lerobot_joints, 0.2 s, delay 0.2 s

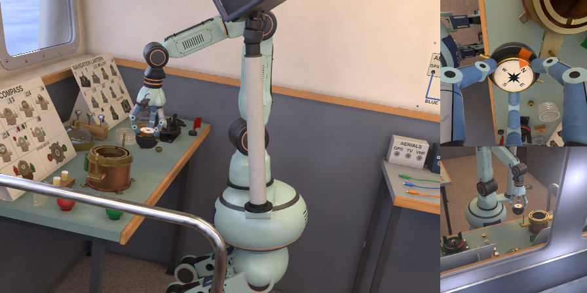R joints -23 -13 121 -7 62 53, 287 105 168, 1 -3 -100, 89 -46 2, 52, tips 0 -34 146, 29 17 146, -30 18 146. Torso joints 151. Base. Camera -156 1720 705, 11 -94 -32, -98 -17 14
{"j1.pos": -22.7, "j2.pos": -13.1, "j3.pos": 121.5, "j4.pos": -6.9, "j5.pos": 61.6, "j6.pos": 53.0, "grip.pos": 37, "thumb_x.pos": 0.0, "thumb_y.pos": -33.7, "thumb_z.pos": 146.4, "index_x.pos": 29.2, "index_y.pos": 17.3, "index_z.pos": 146.3, "middle_x.pos": -29.8, "middle_y.pos": 17.9, "middle_z.pos": 146.4, "t1.pos": 151.5, "forward.pos": 0.0, "left.pos": 0.0, "turn_left.pos": 0.0}

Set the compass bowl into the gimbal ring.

{"j1.pos": -30.1, "j2.pos": -3.5, "j3.pos": 106.8, "j4.pos": -6.9, "j5.pos": 67.6, "j6.pos": 102.3, "grip.pos": 26, "thumb_x.pos": 0.0, "thumb_y.pos": -16.5, "thumb_z.pos": 140.9, "index_x.pos": 9.8, "index_y.pos": 5.3, "index_z.pos": 138.5, "middle_x.pos": -9.0, "middle_y.pos": 4.9, "middle_z.pos": 138.0, "t1.pos": 151.5, "forward.pos": 0.0, "left.pos": 0.0, "turn_left.pos": 0.0}
